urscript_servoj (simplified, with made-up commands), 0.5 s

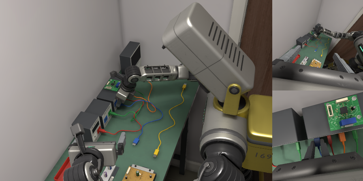R joints 31 45 -33 99 40 -83 36, 513 -309 51, 39 -5 -92, -11 -99 0, 19. L joints 47 56 -6 114 -58 85 -21, 378 186 400, 15 -89 -43, -98 -20 8, 110. Torso joints 466. Base. Camera 102 704 1071, 23 -72 -66, -97 -26 -6
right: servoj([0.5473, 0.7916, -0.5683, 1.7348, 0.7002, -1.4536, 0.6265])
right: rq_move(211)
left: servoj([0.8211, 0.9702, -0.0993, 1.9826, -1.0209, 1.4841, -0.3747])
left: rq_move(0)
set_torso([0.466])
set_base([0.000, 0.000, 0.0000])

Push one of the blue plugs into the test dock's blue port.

right: servoj([0.5201, 0.8049, -0.5632, 1.7659, 0.6789, -1.4281, 0.6450])
right: rq_move(255)
left: servoj([0.8201, 0.9711, -0.0978, 1.9842, -1.0201, 1.4837, -0.3741])
